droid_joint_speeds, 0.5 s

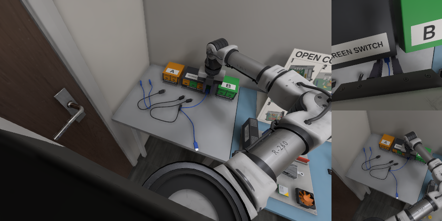R joints 43 96 -97 94 -88 85 -130, 788 21 43, 3 -7 -100, 1 -100 7, 24. Torso joints 556. Camera 237 27 575, 54 22 -81, 37 -93 0

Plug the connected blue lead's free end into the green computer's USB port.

[0.01, 0.06, 0.06, 0.00, 0.06, 0.06, -0.01, 0.79, 0.000]
